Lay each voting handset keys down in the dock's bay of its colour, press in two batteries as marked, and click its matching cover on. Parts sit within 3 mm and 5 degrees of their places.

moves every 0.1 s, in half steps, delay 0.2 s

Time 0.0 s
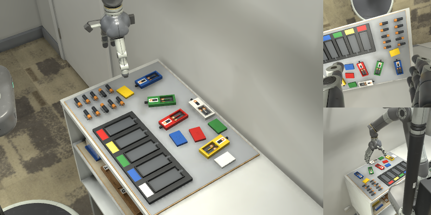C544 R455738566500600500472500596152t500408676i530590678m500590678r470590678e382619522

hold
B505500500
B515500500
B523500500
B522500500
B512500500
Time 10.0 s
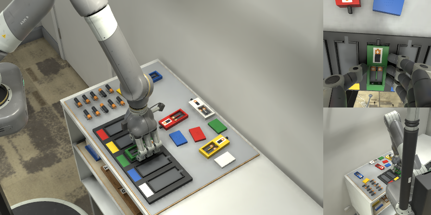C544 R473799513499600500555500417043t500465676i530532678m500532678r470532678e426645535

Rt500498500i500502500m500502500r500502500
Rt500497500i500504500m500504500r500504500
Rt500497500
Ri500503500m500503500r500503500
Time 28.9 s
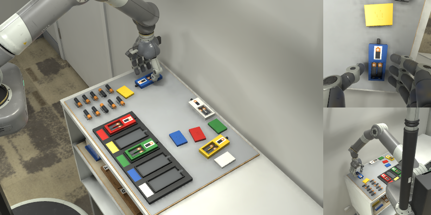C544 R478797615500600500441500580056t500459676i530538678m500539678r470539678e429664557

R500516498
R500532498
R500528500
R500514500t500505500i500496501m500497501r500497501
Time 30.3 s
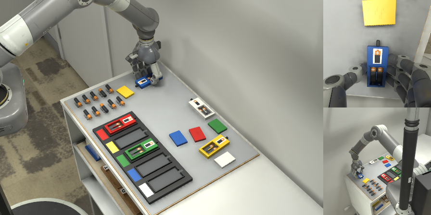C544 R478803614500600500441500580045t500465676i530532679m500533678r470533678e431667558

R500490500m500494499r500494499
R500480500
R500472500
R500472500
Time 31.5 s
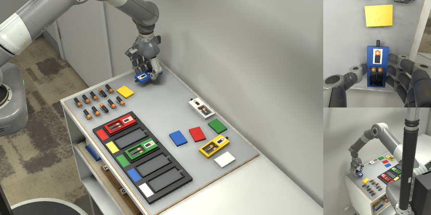C544 R478796614500600500441500581043t500466676i530532678m500532678r470533678e429663556

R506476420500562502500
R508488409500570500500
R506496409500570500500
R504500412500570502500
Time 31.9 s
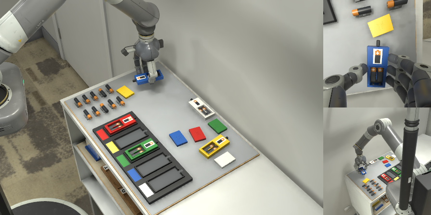C544 R479790600500600500475500597043t500466676i530532678m500532678r470533678e426655551

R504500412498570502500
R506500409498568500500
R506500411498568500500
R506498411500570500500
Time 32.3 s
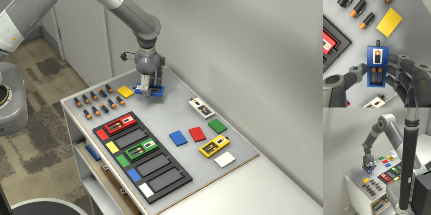C544 R480790580500600500529500596043t500466676i530532678m500532678r470533678e424648545

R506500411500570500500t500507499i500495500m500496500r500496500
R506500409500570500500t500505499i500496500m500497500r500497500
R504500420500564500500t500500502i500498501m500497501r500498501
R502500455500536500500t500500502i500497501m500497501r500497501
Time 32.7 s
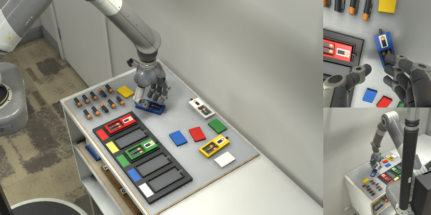C544 R481790558500600500579500561027t500476674i530525677m500526677r470527677e423643538

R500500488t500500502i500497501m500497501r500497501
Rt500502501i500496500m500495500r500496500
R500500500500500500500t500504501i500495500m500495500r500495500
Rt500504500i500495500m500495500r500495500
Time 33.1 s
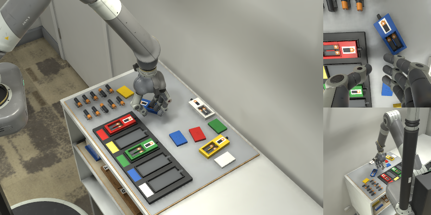C544 R481790552500600501588500547024t500476675i530522678m500523678r470524678e422642536

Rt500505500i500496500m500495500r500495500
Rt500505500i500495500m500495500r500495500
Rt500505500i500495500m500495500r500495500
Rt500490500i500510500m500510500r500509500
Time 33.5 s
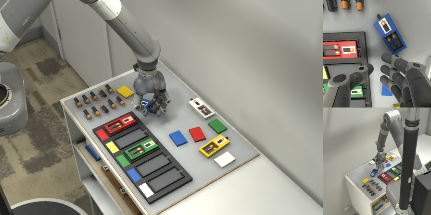C544 R481790552500600501588499547012t500481676i530517678m500517678r470518678e422642536

Rt500480500i500520500m500519500r500519500
Rt500477500m500519500r500520500
Ri500516500m500516500r500516500
hold
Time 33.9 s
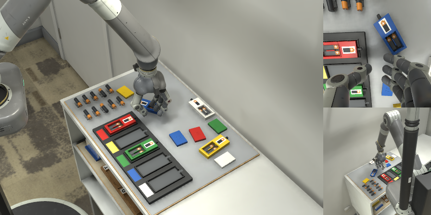C544 R481790552500600501588499547039t500468676i530530678m500530678r470531678e422642536

hold
hold
hold
hold
hold
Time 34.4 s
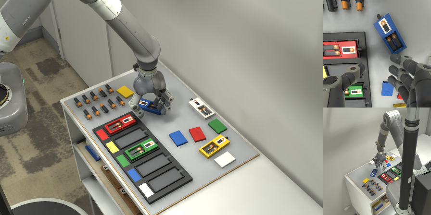C544 R481790552500600501588499547056t500459676i530539678m500539678r470539678e422642536

R500500510500490500500
R498500525500478500500
R498500545500462500500
R497502564498446500500
R497512570498438500500
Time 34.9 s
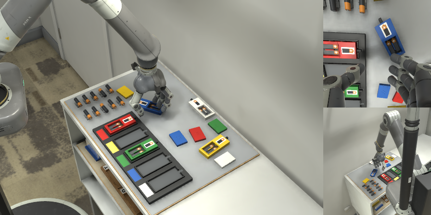C544 R481790558500600501579499561056t500459676i530539678m500539678r470539678e423643537

R496522568500440500500
R497530549500458500500
R497532527500476498500
R498522513
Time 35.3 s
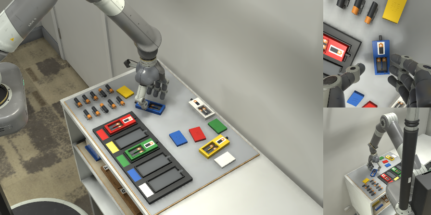C544 R480793570500600500549500587056t500459676i530539678m500539678r470539678e425647541

R501510504502498500500
hold
R500500498500500500500
hold
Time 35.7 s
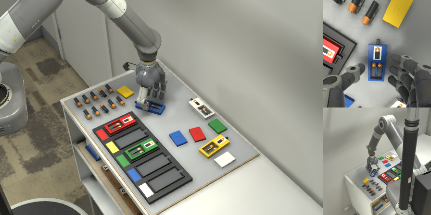C544 R480798573500600500543500590056t500459676i530539678m500539678r470539678e427651543

hold
R500516500
R500532500
R500530500
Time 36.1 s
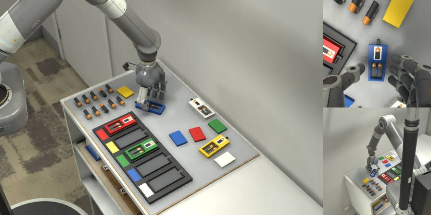C544 R480798573500600500543500591056t500459676i530539678m500539678r470539678e427651543

R500516500t500504500i500496500m500495500r500496500
Rt500505500i500495500r500495500
Rt500505500i500495500m500495500r500495500
Rt500505500i500495500m500495500r500495500
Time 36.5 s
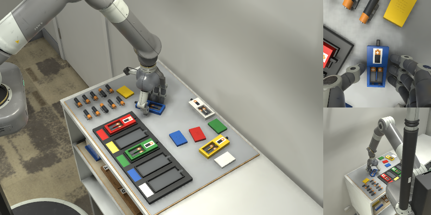C544 R480803573500600500543500590054t500460676i530537678m500538678r470538678e429654544

Rt500505500i500495500m500495500r500495500
Rt500501500i500495500m500494500r500495500
Ri500501500m500494500r500499500
Rt500504499i500499499m500498499r500498499
Rt500509498i500497499m500498499r500497499
Rt500513497i500494499m500496499r500495499
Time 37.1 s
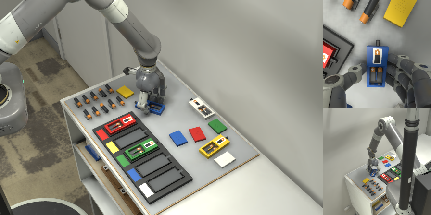C544 R480803573500600500543500590045t500464676i530533678m500532678r470532678e429654544

Rt500511497i500495499m500495499
R500490500i500494499
R500480500r500494499
R500472500
R500472500
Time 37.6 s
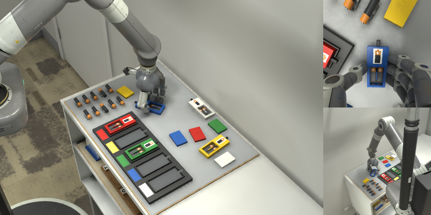C544 R480802573500600500543500590043t500466676i530532678m500533678r470533678e429654544

R500480500
R500490500
hold
hold
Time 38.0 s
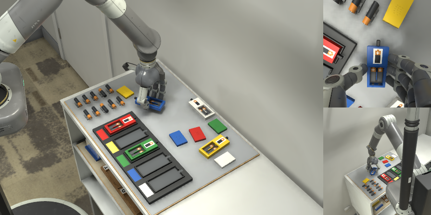C544 R480797573500600500543500590043t500466676i530532678m500533678r470532678e427650543

hold
R500484490500508500500
R502468475500520500500
R502466447500542500500
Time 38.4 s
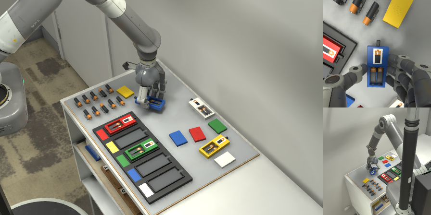C544 R480795572500600500545500589043t500466676i530532678m500533678r470532678e426649542

R506474422500562500500
R506486413500570500500
R506496411500570500500
R504500412500570502500
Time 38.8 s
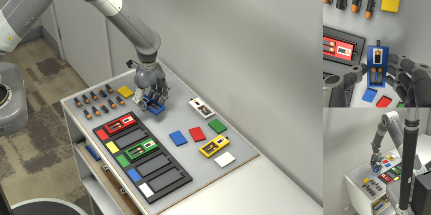C544 R481790560501600500573500568043t500466676i530532678m500533678r470532678e423644539

R504500412500570502500
R506500411500570500500
R504500414498570500500
R504500414498570500500
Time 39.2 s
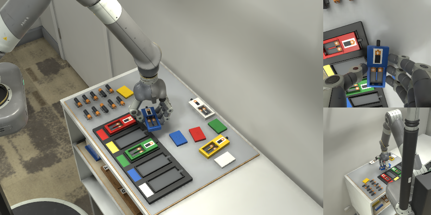C544 R482790540500600500598500520043t500466676i530532678m500533678r470532678e423642533

R506500411500570500500
R506500411500570498500
R504500412500570498500
R504504414500570500500
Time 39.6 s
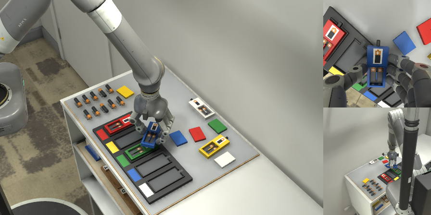C544 R483790520500600500594500465043t500466676i530532678m500533678r470532678e424642529

R505510416498568500500
R504520436498550500500
R503528463500530500500
R501522482500516500500
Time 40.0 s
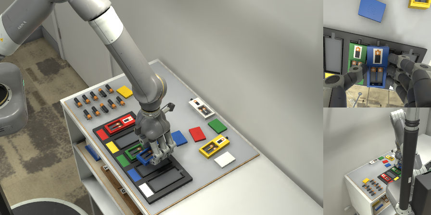C544 R484792501500600500563500423043t500466676i530532678m500533678r470532678e427644525

R501510494
R500500498
R500498500500500498500
hold
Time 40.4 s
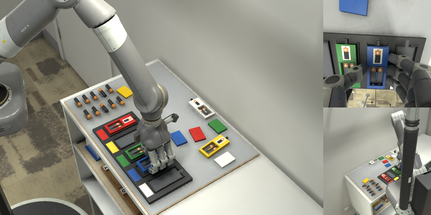C544 R484796498499600500555500416043t500466676i530532678m500532678r470532678e430647523

R500500500
hold
R498510500
R496518503
R498518502
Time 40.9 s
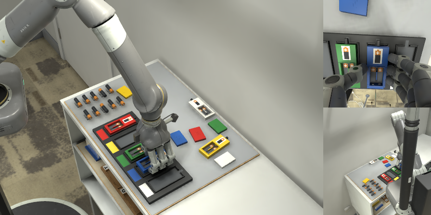C544 R484796498500600500555500416043t500466676i530532678m500532678r470532678e430647523

R500512500t500507499i500496499m500496499r500496499
Rt500502500i500498500m500499500r500498500
Rt500499500i500501500m500501500r500501500
Rt500498500i500503500m500503500r500503500
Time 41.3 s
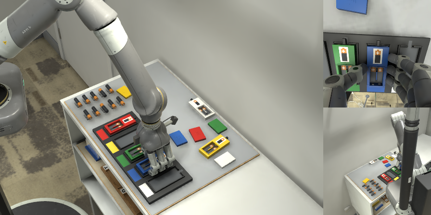C544 R484799498500600500555500416043t500466676i530532678m500532678r470532678e432649523

Rt500497499i500504500m500504500r500504500
Ri500504500m500504500r500504500
hold
Rt500499500
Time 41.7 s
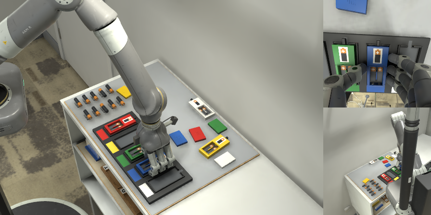C544 R483799498500600500555500416049t500463676i530535678m500535678r470535678e432649523

hold
hold
R500484500
R502468502
R514466508
